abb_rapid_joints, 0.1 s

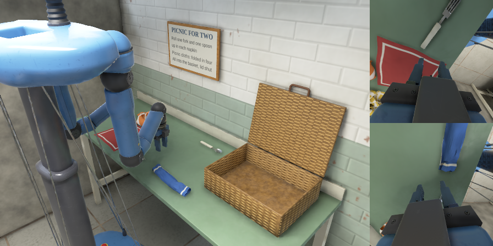R joints -18 -2 113 0 -111 108, 399 -112 932, 0 0 -100, -100 1 0, 44. L joints -10 -3 115 0 -111 -80, 401 159 932, 0 0 -100, -100 0 0, 40. Torso joints 775. Base. Camera -572 -1014 1772, 70 53 -47, 59 -81 -3
T_ROB_R: MoveAbsJ [-18.0,-1.9,112.9,0.0,-111.0,108.3], vmax, fine, tool0;
T_ROB_R: g_MoveTo 43.8;
T_ROB_L: MoveAbsJ [-9.9,-3.3,114.6,0.1,-111.2,-80.1], vmax, fine, tool0;
T_ROB_L: g_MoveTo 39.6;
Set_torso [775.4];
Set_base [0.0,0.0,0.0];

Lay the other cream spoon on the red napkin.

T_ROB_R: MoveAbsJ [-17.8,-2.1,113.3,0.0,-111.0,108.2], vmax, fine, tool0;
T_ROB_L: MoveAbsJ [-10.2,-3.5,114.8,0.1,-111.3,-79.9], vmax, fine, tool0;
Set_base [22.2,45.8,3.5];
